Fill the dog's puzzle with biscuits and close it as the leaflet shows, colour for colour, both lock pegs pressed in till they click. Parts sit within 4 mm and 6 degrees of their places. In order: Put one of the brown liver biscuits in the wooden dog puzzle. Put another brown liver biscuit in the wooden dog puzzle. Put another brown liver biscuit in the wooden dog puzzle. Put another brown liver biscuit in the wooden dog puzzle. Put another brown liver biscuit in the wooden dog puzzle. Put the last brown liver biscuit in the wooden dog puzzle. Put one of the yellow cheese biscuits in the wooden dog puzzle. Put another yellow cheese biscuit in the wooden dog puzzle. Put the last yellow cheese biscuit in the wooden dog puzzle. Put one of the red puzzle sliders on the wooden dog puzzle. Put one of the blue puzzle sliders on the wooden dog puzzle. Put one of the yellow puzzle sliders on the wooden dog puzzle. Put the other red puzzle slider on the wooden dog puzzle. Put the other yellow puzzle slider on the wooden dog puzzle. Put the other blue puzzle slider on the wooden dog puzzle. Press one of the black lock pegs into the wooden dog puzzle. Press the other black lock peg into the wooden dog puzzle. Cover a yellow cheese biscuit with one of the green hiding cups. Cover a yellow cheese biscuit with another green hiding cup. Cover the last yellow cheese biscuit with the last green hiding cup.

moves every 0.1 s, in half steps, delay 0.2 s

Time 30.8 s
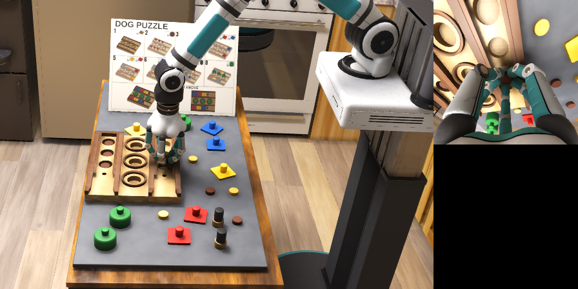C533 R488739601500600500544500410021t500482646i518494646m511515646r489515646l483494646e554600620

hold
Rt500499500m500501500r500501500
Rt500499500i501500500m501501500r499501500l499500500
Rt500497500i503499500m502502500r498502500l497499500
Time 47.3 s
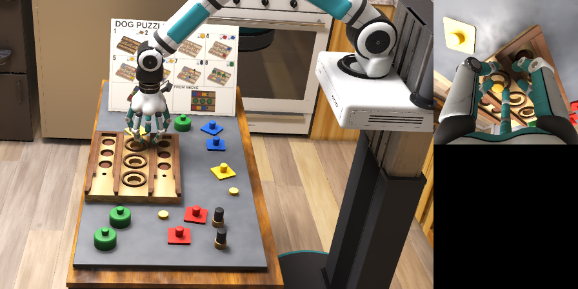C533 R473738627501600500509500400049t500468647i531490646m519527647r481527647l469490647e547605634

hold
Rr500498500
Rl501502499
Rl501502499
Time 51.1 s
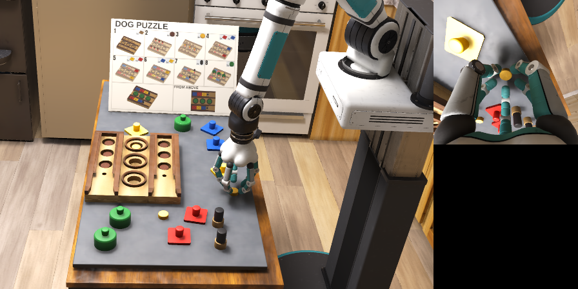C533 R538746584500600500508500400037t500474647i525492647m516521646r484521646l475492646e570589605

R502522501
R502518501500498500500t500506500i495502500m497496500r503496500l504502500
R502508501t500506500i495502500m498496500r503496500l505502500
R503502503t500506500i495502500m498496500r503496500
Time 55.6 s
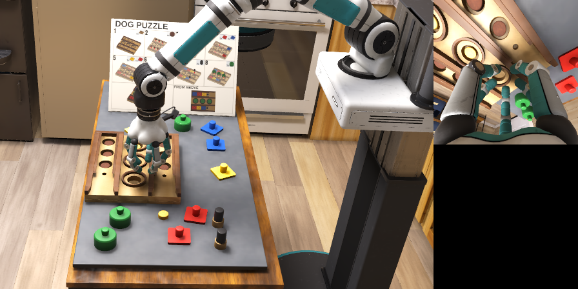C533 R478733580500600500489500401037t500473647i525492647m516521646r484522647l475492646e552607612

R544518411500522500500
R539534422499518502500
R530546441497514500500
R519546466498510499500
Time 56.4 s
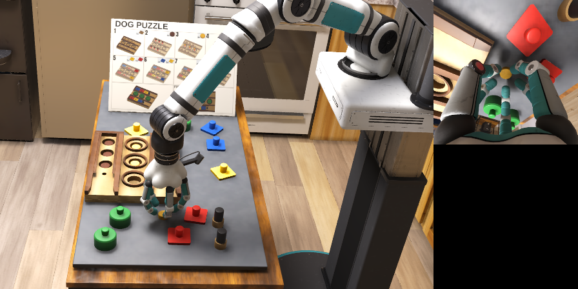C533 R491745553500600500467501406037t500473647i525492647m516521646r484522647l475492646e556615595

hold
hold
hold
R502498504
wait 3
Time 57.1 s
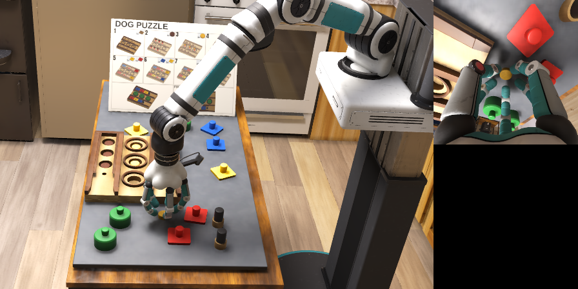C533 R491746553500600500467500405037t500473647i525492647m516521646r484522647l475492646e555615595

R503510500t500504500i496501500m498498501r503496500l503501501
R503522500t500506500i495501500m497497501r504495500l504501501
R504520501t500506500i495502500m497496500r504495500l505501500
R503508503t500506499i495502499m496495499r504495499l506502499
Rt500506499i495502499m496495499r504495499l506502499
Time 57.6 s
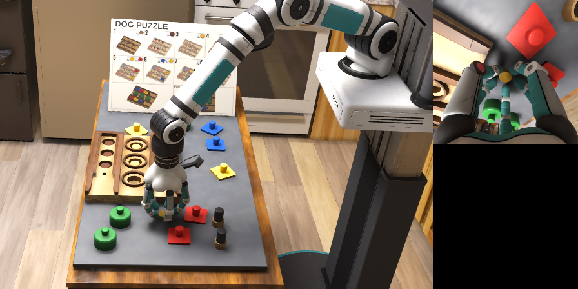C533 R491748553500600500467500405032t500477647i522493647m514520647r486519647l477493647e555617595

Rt500501500i495501500m497495500r501499500l505502500
R502498501t500501500i499500500m499499500r501498499l501500500
R500496503t500504498i495501497m497495497r504493496l505502497
R499484504t500508496i491503495m494492494r507490494l510503494
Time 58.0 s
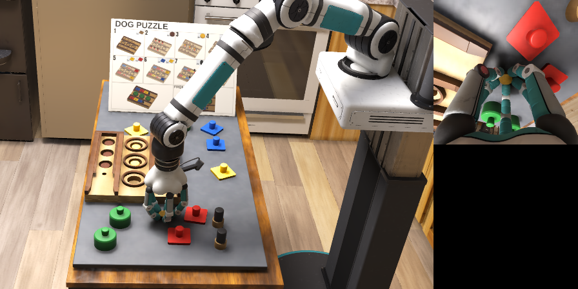C533 R491749553500600500467500405023t500481647i518494647m511516647r489516648l481494647e555618595

R496466510t500507496i493503495m495494495r505492495l508503495
R490444520t500506497i494503496m496495496r505493496
R481430531i494502497l507502496
R466432548m496494497
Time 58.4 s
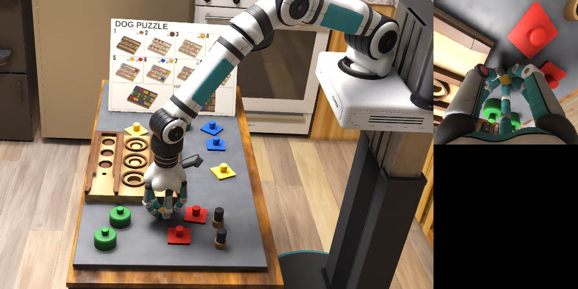C533 R491746554500600500467500405021t500482647i517494646m511515646r489515647l482494646e555616596

R456446562
R447474573
R443500577
R449520573
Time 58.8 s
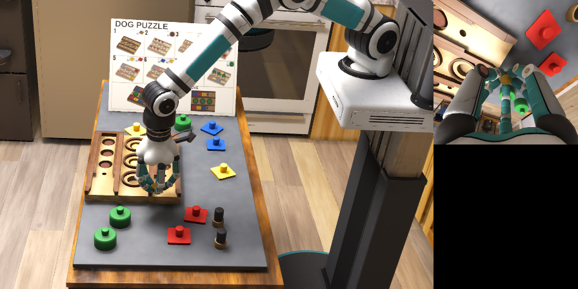C533 R484733563500600500467500405021t500482647i518494646m511515646r490515647l482494646e555608603

R459530562t500506497i493502496m495494496r505492495
R470528543
R482522527
R494512513
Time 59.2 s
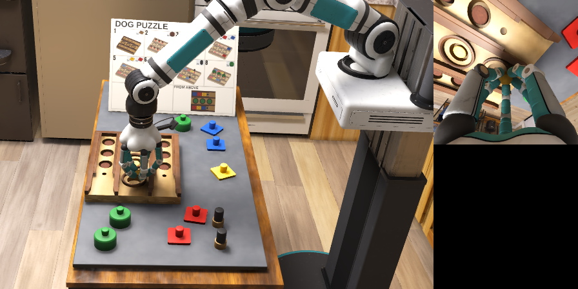C533 R472736578501600500467500405021t500482647i518494646m511515646r490515647l482494646e549614610

R499502507
hold
hold
R503500500499498502500t500505497i495502497m496496497r504494497l506502497
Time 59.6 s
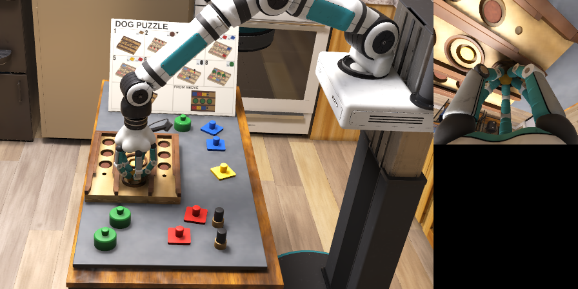C533 R469740581500600500467500405021t500482647i518494646m511515646r489515646l482494646e547617611

R501502498t500502499i498501499m499498499r501498499l502501499
R502502501t500499500i501500500m501500500r500501500l499500500
hold
Rt500499500m500501500r500500499l499500500
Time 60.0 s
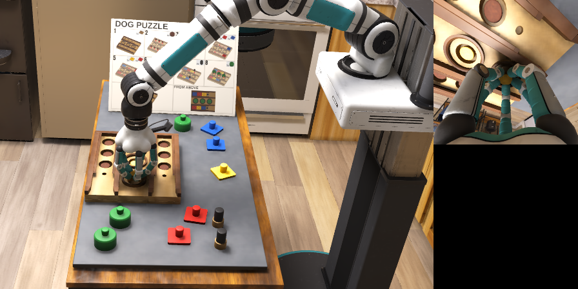C533 R469740581500600500468500405022t500481646i518494646m511515646r489516647l482494646e547617611

Rt500499500i501500500m500501500r499501500l499499500
Rt500497500i503499500m502503500r498502500l497499500
R503496500t500496500i504498500m502503500r497504500l496499500
R509488489t500496500i503499500l497499500
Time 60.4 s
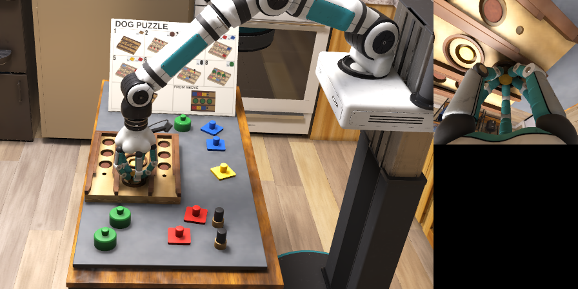C533 R469741581500600500468500405025t500480647i519494646m512517646r488517647l480494647e547617611

R518480479m501502500r498502500
R533478460m501501500
R546482442i501500501l499500500
R553488427
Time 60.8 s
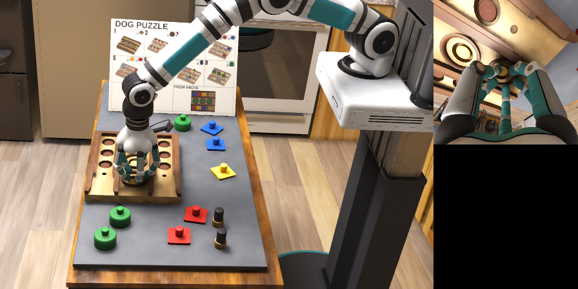C533 R471739579500600500468500405033t500475647i523493646m514519646r486520647l477493646e548615610

R557490420
R561496418
R560498420
R562500421
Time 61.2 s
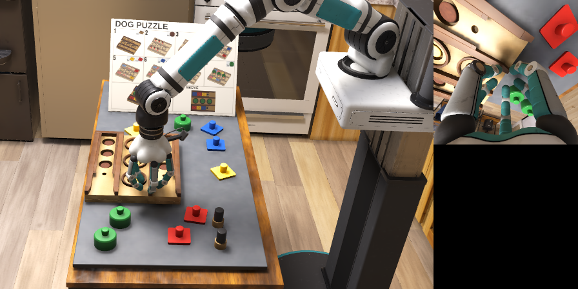C533 R482736563500600500468500405034t500475647i524493647m514520646r485520647l476492647e554611602

R559502421
R555508426
R548514436
R534516455
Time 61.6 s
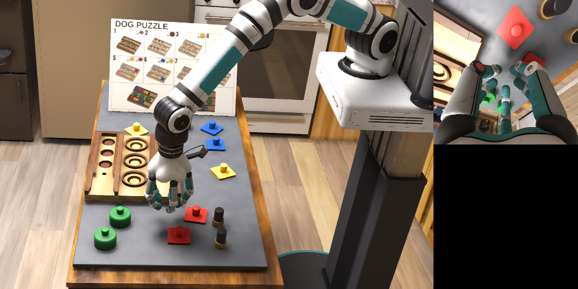C533 R495737546499600500468500405034t500475647i524493647m514520646r485520647l476492647e560610593

R521514476
R511508491
hold
hold
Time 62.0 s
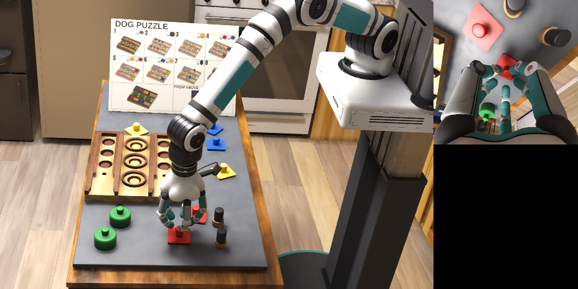C533 R502740535500600500468500405034t500475647i524493647m514520646r485520647l476492647e563613587

hold
R503516503500502500500t500504500i496501500m498498500r502497500l503501500
R502530504t500505500i495502500m497496500r503496500l505501500
R502524504500502500500t500505500i494502500r503496500
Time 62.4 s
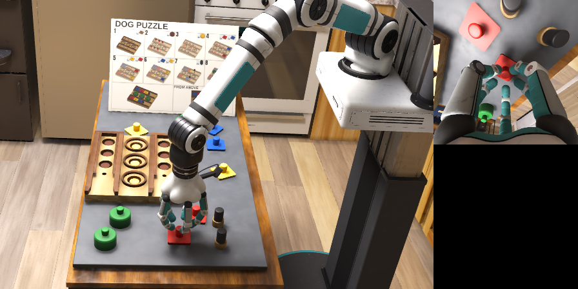C533 R503741534500600500468500405034t500475647i524493647m514520646r485520647l476492647e563613587

R500508503t500505500i494502500m497496500r503495500l505502500
R502502501t500505500i494502500m497496500r503495500l505502500
Rt500505500i494502500m497496500r503495500l505502500
Rt500506500i498500499m497496500r501499500l505502500
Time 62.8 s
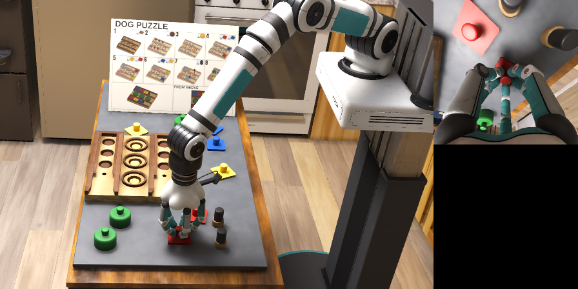C533 R503746535500600500467500406022t500482647i517495647m511516647r489515647l482494647e562617586

R502498504t500504498i494502496m497496497r504495497l505502497
R492490515t500509494i485505491m492489492r509488491l513504492
R479480530t500515490i478507485m487482486r514481485l521506486
R462466546t500516490i477507485m487481486r514480485l522506486
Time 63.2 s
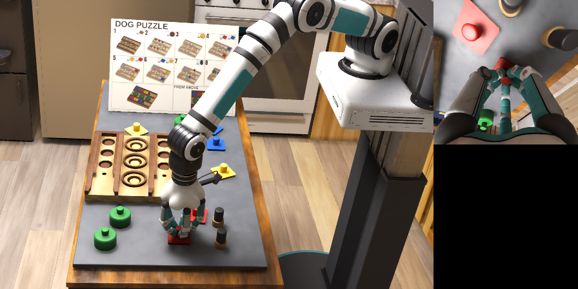C533 R502746535500600500467500406018t500484647i515495647m510514647r490514647l484495647e562617586

R449458561m487482486
R441456573t500515491
R437458578500498500500
R436460579
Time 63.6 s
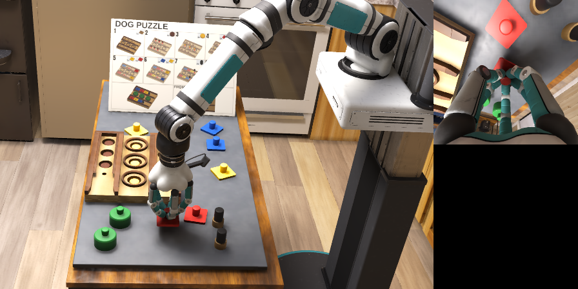C533 R493739546500600500467500406015t500485646i514495646m509513646r491513646l485495646e559613592

R433462579
R433464579
R434466581
R437472578
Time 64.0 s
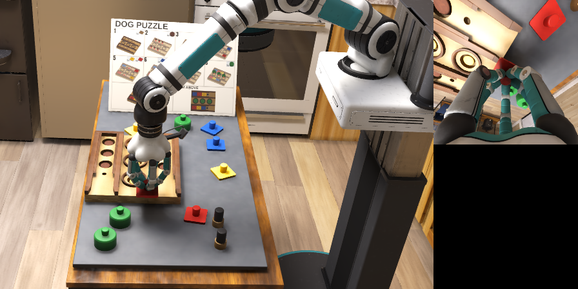C533 R478731562500600499468499405015t500485646i514495646m509513646r491513646l485495646e554611602

R444480570
R458492554
R471498536502498501500
R487498518
